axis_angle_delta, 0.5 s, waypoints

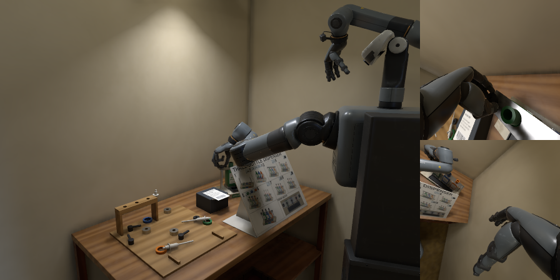R 387 117 640, -7 -39 -92, 89 39 -23, 96, tips 17 -13 122, 29 106 123, 6 107 125, -18 107 121. L 486 648 169, -1 1 -100, 23 -97 -1, 22, tips 17 -27 124, 25 -66 125, 6 -65 125, -13 -40 65. Base. Camera -967 267 653, 93 29 -23, 29 -96 -1

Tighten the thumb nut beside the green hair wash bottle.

right position: 0.0 0.0 0.0; thumb: 0.0 0.0 0.0; index: 0.0 0.0 0.0; middle: 0.0 0.0 0.0; ring: 0.0 0.0 0.0
left position: 0.0 0.2 -0.1; rotation: -0.01 0.01 -1.00 37.9; gripper: 0.7; thumb: 0.2 -1.6 -0.5; index: -0.1 1.0 -0.2; middle: 0.0 0.7 -0.2; ring: 0.0 0.0 -0.6
base: 0.0 0.0 0.0
